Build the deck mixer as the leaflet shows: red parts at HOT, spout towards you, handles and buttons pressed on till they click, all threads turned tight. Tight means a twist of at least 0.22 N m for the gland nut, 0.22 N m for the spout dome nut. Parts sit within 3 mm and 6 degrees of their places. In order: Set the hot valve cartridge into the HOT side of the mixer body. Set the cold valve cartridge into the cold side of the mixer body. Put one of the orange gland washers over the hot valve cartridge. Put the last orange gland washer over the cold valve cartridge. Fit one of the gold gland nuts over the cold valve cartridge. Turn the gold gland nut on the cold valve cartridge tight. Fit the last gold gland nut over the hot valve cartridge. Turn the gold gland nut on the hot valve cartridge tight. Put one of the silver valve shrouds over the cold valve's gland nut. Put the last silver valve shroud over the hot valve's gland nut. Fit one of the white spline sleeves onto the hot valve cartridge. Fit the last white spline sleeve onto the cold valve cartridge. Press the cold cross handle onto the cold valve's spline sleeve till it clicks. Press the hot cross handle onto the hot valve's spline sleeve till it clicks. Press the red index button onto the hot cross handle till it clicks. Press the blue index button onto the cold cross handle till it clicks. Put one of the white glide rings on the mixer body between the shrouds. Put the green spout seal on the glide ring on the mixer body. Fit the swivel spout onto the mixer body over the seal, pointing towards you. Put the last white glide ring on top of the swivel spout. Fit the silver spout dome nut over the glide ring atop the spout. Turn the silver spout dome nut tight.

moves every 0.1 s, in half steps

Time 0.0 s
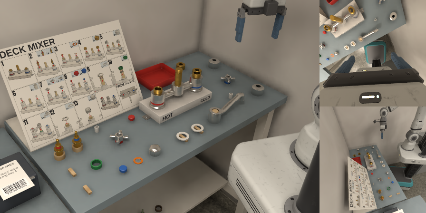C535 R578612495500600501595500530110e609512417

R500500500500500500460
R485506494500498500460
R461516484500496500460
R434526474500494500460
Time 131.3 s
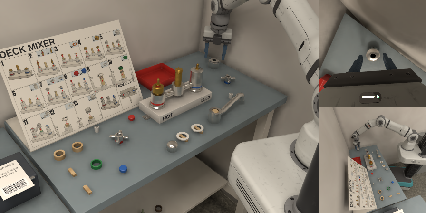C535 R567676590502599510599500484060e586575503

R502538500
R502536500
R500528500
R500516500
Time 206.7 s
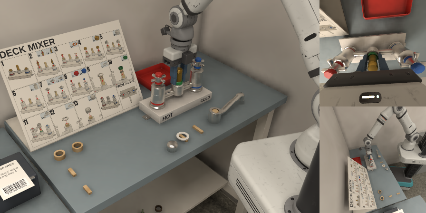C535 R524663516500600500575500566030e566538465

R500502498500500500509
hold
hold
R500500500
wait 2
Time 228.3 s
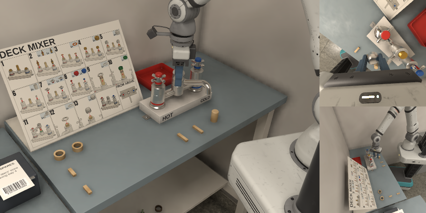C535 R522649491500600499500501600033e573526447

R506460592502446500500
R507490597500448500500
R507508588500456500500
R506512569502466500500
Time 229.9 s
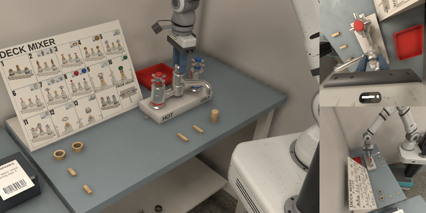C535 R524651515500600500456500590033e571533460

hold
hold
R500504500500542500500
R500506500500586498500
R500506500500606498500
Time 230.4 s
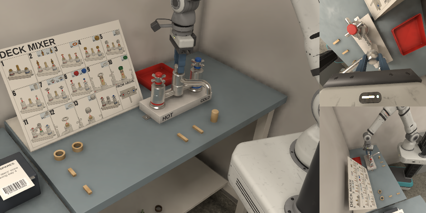C535 R524651515500600500484500599033e571533460

R500506500500608498500
R500506500500608500500
R500506500500608500500
R500506500500610498500
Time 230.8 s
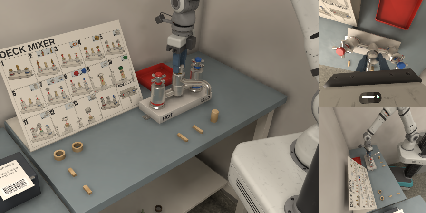C535 R524651516500600500557500582033e571533460

R500506500500610498500
R500506500500608500500
R500504500500608500500
R500504500498610500500
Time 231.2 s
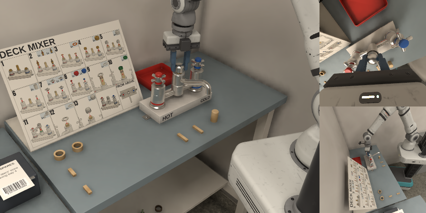C535 R524651516500600500596500528033e571533460

R500504500498610500500
R500504500500608498500
R500504500500608498500
R500504500498608500500
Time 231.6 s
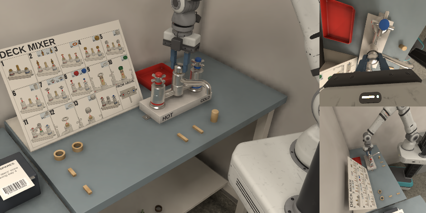C535 R525651516500600500583500445033e571533460

R500504500498610500500
R500504500500610500500
R500504500500608498500
R500504500499608498500
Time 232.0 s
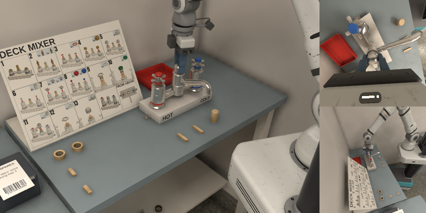C535 R525651515500600500521500402033e571533460

R500504500498608500500
R500504500500610500500
R500504500500602500500
R500504500500566500500
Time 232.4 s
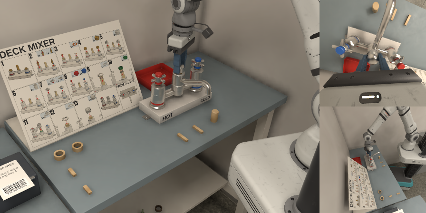C535 R525651515500600500448500415033e571533460

hold
R500504500500506500500
hold
hold
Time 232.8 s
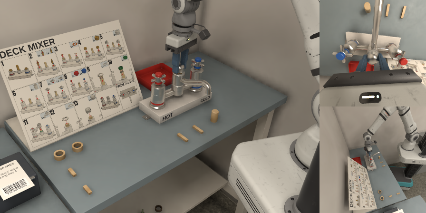C535 R525651515500600500438500421033e571533460

R500504500500500500510
R500504500500500500508
hold
hold
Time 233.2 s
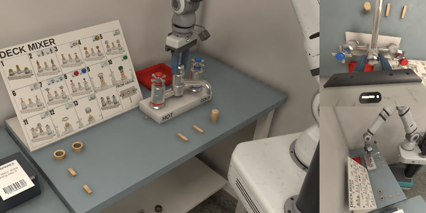C535 R525652515500600500438500421041e571533460

R500500500500494500500
R500500500500458500500
R500500500500416500500
R500498500500396500500
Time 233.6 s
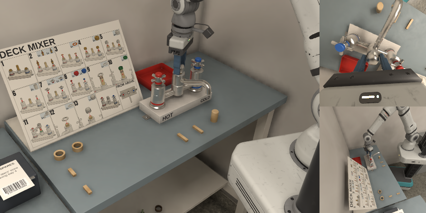C535 R525652515500600500464500407041e570533460

R500498498500392500500
R500500500500392502500
R500500500500392502500
R500500500500392500500
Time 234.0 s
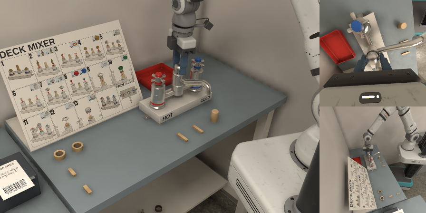C535 R525652515499600500540500408041e571533460

R500500500500392500500
R500500500500392500500
R500500500500392500500
R500500498500392500500
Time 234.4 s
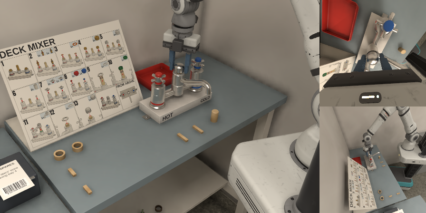C535 R525652515500600500596500472041e570533460

R500500498500392500500
R500500500500392500500
R500498500500392500500
R500500500500392500500
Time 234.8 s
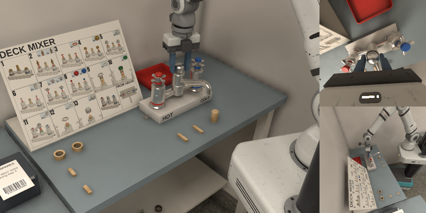C535 R525652515500600500592500539041e570533460

R500500500500392502500
R500500500498392501500
R500500500500392500500
R500500500500392500500
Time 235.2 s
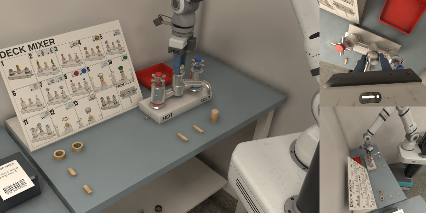C535 R524652515500600500528500596041e570533461

R500500500500392500500
R502500500500392500500
R502500500500392500500
R500498498500392502500
